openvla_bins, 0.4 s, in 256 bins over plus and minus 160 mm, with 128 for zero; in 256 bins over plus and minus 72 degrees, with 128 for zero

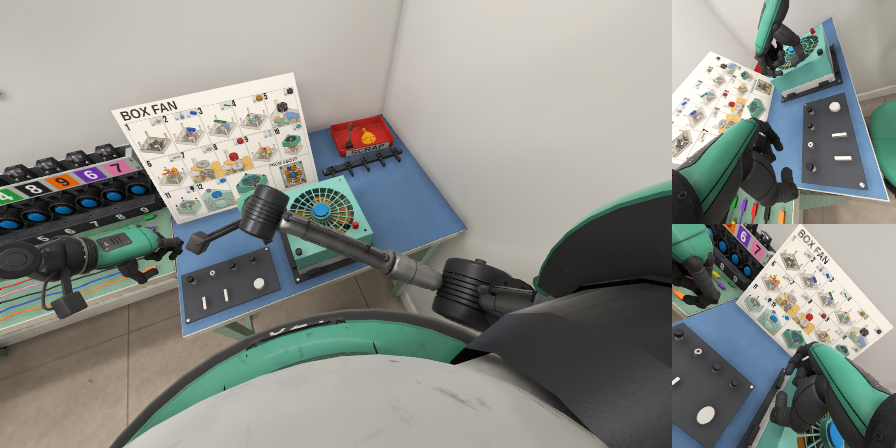R -166 10 575, 0 50 87, -51 -74 43, 15, tips 17 26 106, 17 68 108, 6 43 74, -10 40 66, -21 39 60. L -359 88 545, 1 51 86, -64 66 -39, 15, tips 17 -26 106, 17 -69 108, 7 -43 75, -10 -40 66, -21 -39 60. Base. Head -15 59. Camera 1434, 0 -51 -86

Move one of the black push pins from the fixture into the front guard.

100 167 165 128 124 121 38 128 128 128 128 128 128 128 128 128 128 128 128 128 128 128 128 128 128 128 128 128 41 128 128 128 128 128 128 128 128 128 128 128 128 128 128 128 128 128 128 128 128
